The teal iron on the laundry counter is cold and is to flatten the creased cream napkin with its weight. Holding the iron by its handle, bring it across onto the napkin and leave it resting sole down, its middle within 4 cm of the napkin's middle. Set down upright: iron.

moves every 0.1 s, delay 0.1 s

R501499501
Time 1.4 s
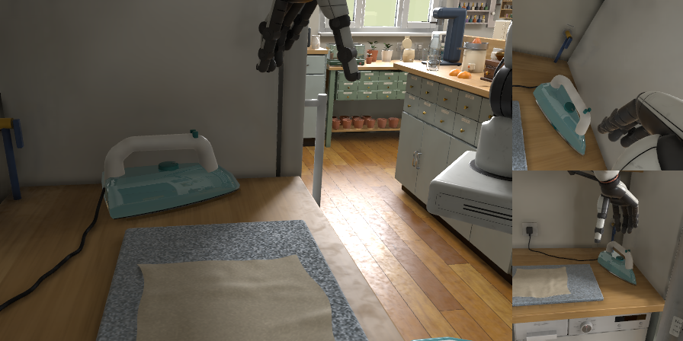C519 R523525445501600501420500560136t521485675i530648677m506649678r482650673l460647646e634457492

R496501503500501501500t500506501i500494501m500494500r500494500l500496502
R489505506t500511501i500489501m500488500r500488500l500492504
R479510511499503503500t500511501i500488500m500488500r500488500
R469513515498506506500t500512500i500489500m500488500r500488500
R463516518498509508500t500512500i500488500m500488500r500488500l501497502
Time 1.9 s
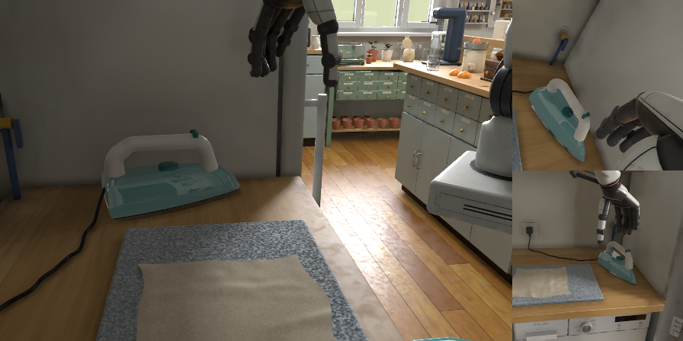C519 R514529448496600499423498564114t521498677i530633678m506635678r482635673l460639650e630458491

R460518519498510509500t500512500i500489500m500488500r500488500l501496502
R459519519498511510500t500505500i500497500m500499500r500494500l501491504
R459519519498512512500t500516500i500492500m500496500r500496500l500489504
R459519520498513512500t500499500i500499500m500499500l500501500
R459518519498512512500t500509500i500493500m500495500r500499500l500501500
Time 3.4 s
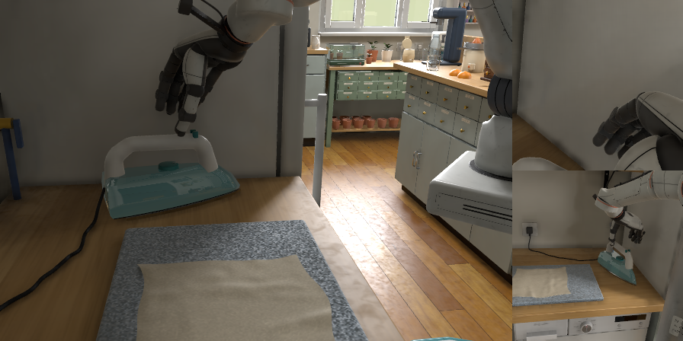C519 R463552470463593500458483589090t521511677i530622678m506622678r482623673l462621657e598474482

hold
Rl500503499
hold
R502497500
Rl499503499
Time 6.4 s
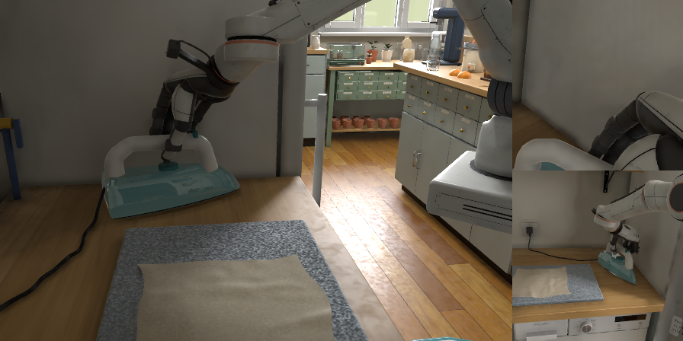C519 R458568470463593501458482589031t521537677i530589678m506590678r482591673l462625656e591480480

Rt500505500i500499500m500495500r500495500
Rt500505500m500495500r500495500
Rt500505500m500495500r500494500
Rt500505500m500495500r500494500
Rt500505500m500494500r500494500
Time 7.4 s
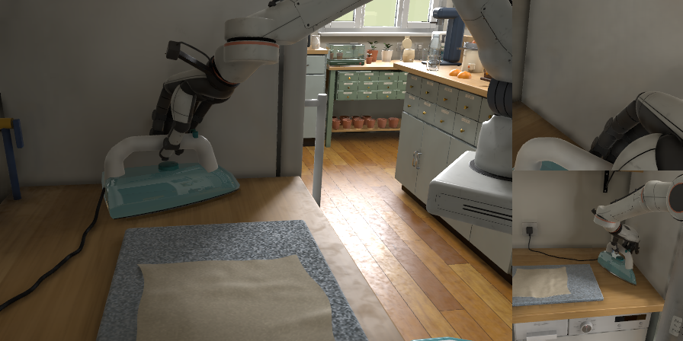C519 R458569470463593501458482589011t522550676i530586678m506578677r483578673l461624656e591481480

hold
Ri499481493m501493497r500499500
R502494500
R502491499i499480493
R502487498
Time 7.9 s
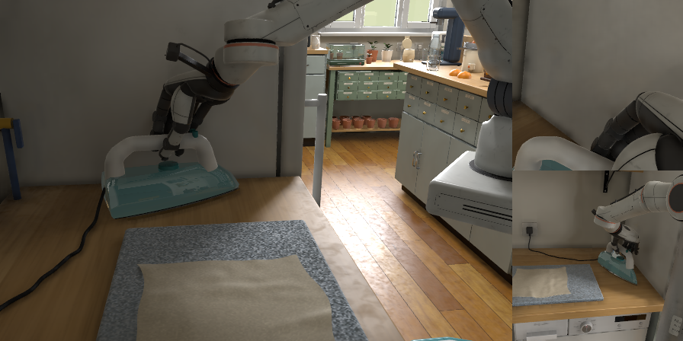C519 R458569470463593501458483589008t521552675i530586678m506577677r483577673l461621656e590481480

R503481497
R504479497i499481493m500492496r500497498
R504478496
R504474494
R504476494
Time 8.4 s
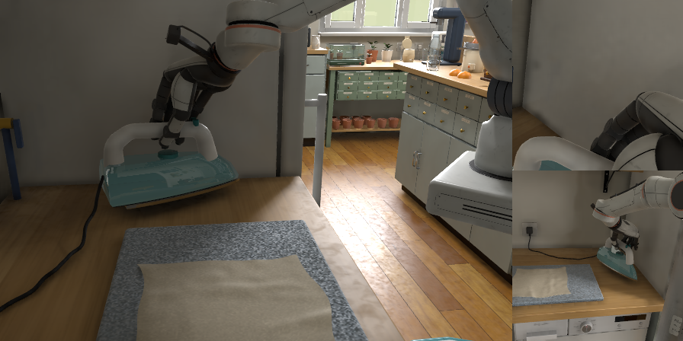C519 R459560468462593501458482589007t521552675i530585678m506577677r483576672l461621656e593478480

R504483496
R504492498
hold
hold
hold
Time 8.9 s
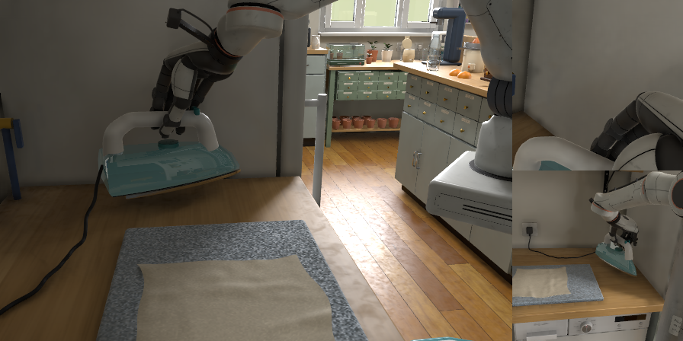C519 R459557467462593501458482589007t521552675i530585678m506576677r483576672l461621656e594478480

R504494494
R507493486
R511492475500499500500
R515493467500498499500
R518493459500497499500
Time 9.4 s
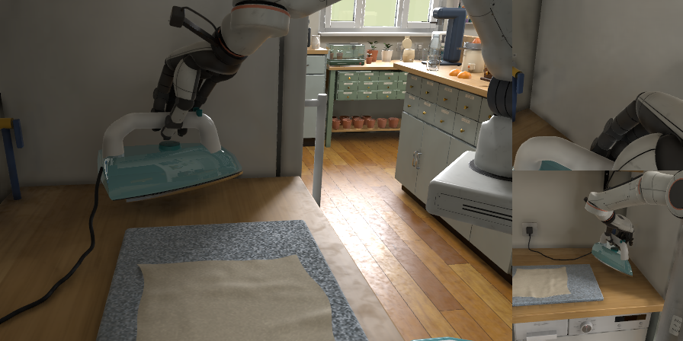C519 R463556457463593500456483588006t521552675i530585678m506576677r483576672l461621656e595478476

R519493455500496500500
R520493452500495500500
R520493452500494499500
R520494451500493499500
R519494451500493499500t505526490i499481493m501494497r500498499
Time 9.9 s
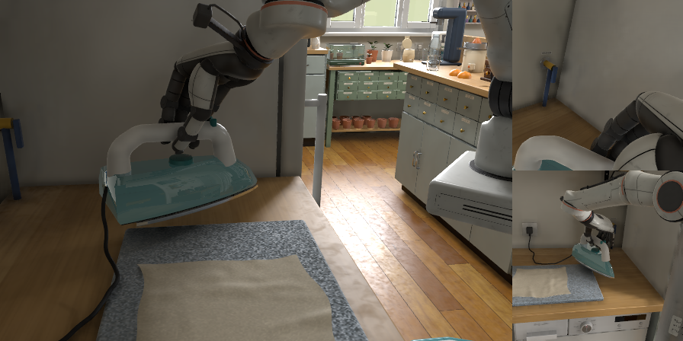C519 R471555433463593498450482585006t521552675i530585678m506576677r483576672l461621656e598479469

R519495453500493499500
R519495453500493499500
R520496452500493500500
R520496452500493500500
R519497452500494499500
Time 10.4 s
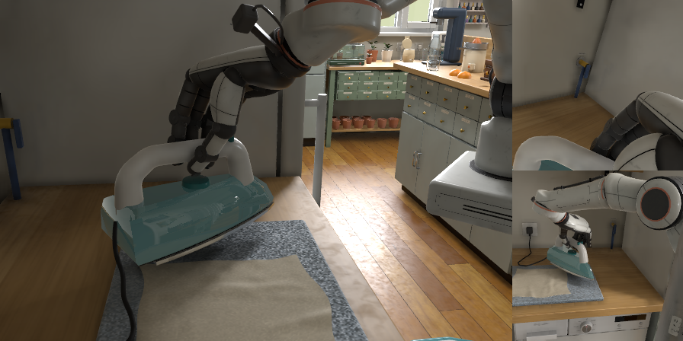C519 R482555404464593494438482577006t521553675i530584678m506576677r483575672l461621657e602484458

R519497453499494499500
R519500454499495500500
R517501458500496500500
R515504463500497500500
R512507471
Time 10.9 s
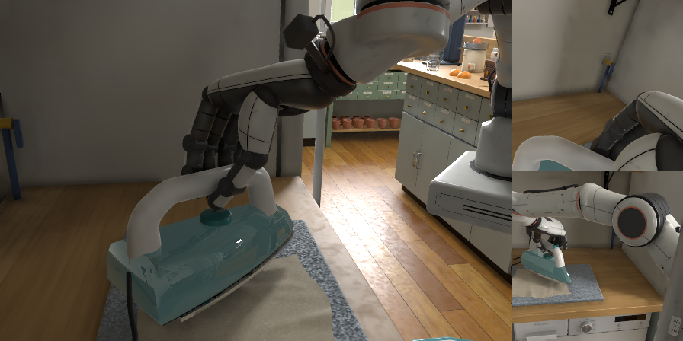C519 R490557381466594491433482572005t521553675i530584678m506576677r483575672l461621657e603491448

R509511481499499500500
R506512489
R503510496
R501506500
R501501502
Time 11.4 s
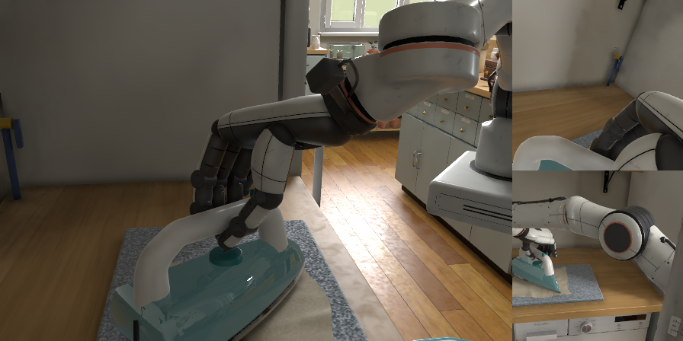C519 R493564372466593490432482571005t521553675i530584678m506576677r483575672l461621657e602499442

hold
Rt505525491i498480493
hold
hold
hold
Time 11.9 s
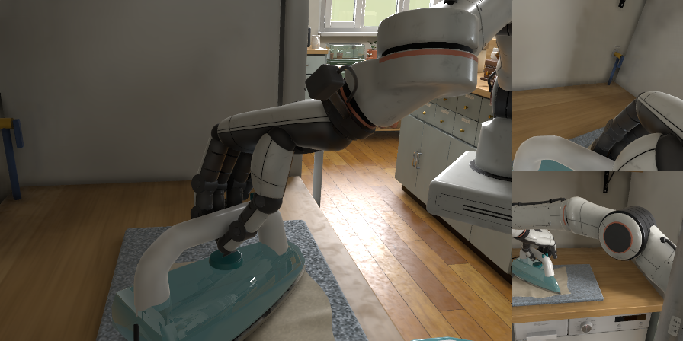C519 R493565373466593490432483571005t521553675i529584678m506575677r483575672l461621657e602499442

R501496503
hold
hold
hold
R501500502t503513496i500490497m500498499r500499500l500503499
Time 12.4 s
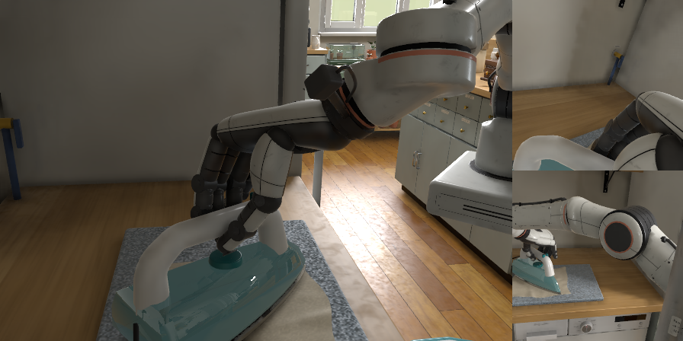C519 R493565373466593490432483571005t522553675i529584678m506575676r483575671l461621657e602499442

R501501502t499500500i500499500m500499500r500500501l500501500
Rt500499500i500501500m500501500r500501500
Rt500498500i500502500m500503500r500503500l500503499
Rt500498500i500502500m500503500l501503499
R501500501t500498500i500503500m500503500r500504500l501504499
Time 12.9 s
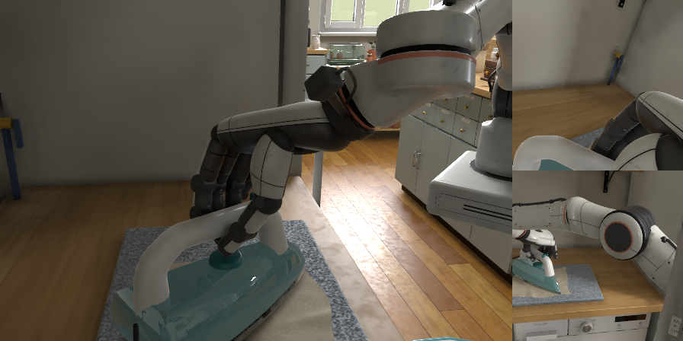C519 R493566373466593490432482571010t522550676i529586678m506577676r483577672l461620657e602499442

Rt500490500i500508500m500513501r500514501l500509497
R501499501t500484501i500513500m500520501r499521502l500515495
R502494501t500480501i500516500m500516500r500516501l499518493
R503488501t500480501i501517500m500517501r500515500l500511495
R504481500t500481500i501517500m500518501r500518499l501506497
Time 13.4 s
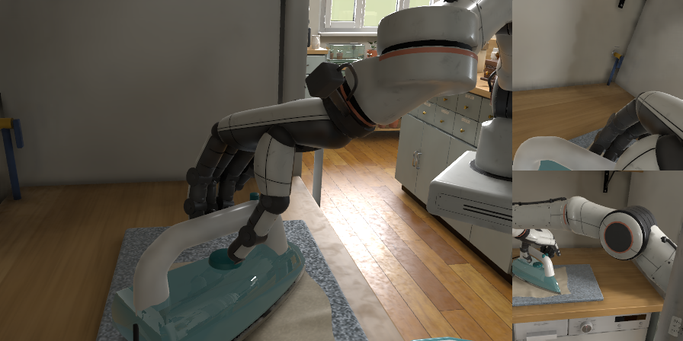C519 R493563373466593490432482571053t522528677i529605678m506600677r483600673l460640650e603498442

R506476501t500484500i500515500m500519501r500515500l500507496
R509470503t500491500i500509500m500513500r500514500l499508496
R513467505t500497500
R516466508
R517471510
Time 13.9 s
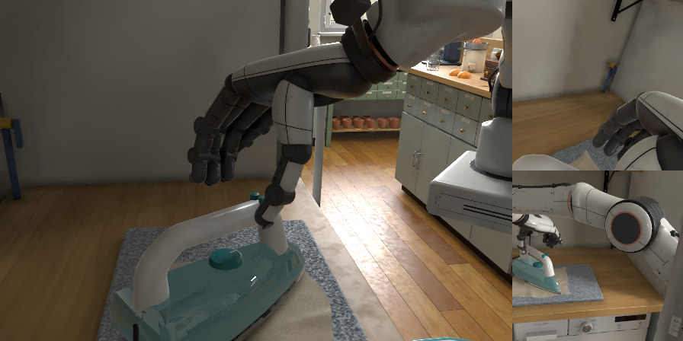C519 R498549374465593490432482571085t521513677i530620678m506619678r483620673l460646646e605493444

R514478510
R510486507
R505493504
hold
hold
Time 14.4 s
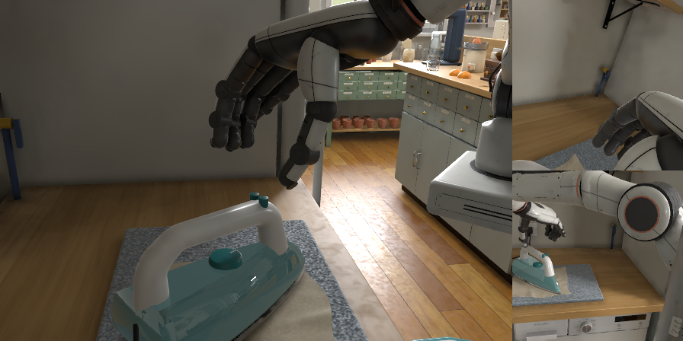C519 R503541377466593490432482571085t521513677i530620678m506620678r483620673l460647646e610485449

Rl500499500
Rl500498501
Rl500498501
Rl500497502
hold
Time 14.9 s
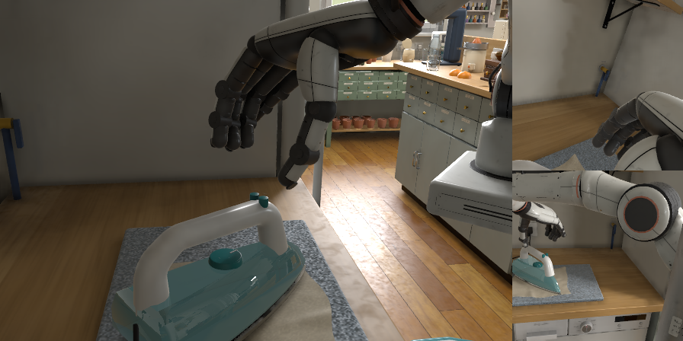C519 R503541377466593490432483571085t521513677i530620678m506620678r483620673l460645647e610485449

Rl500497502
Rl500497502
Rl500497502
Rl501496502
hold
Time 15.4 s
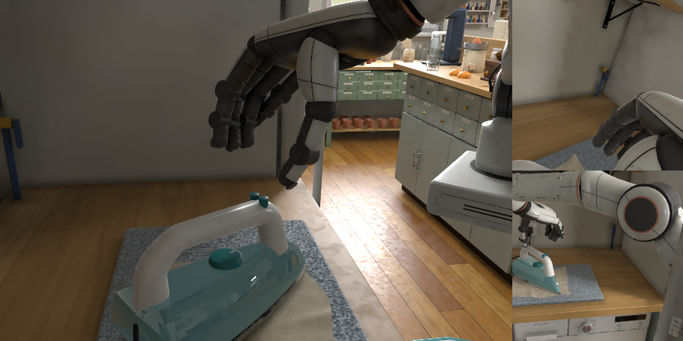C519 R503541377466593490432483571085t521513677i530620678m506620678r483620673l460639650e610485449

Rl500497501
Rl500497502
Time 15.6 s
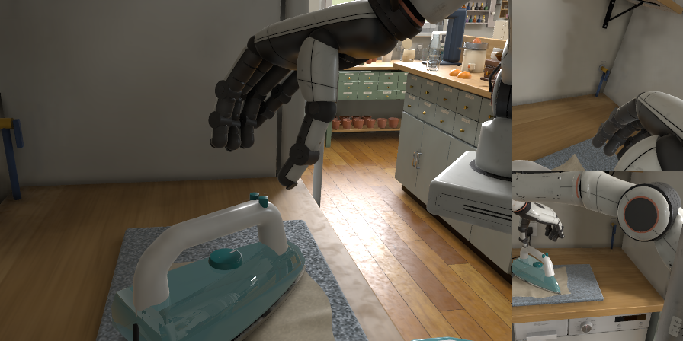C519 R503541377466593490432483571085t521513677i530620678m506620678r483620673l461637651e610485449

Rl500497501
Rl500496502
Rl500497501
Rl500499501
Rl500497501
Rl500496501
Rl500496501
Rl500498500
Rl499501499
Rl499504499
done
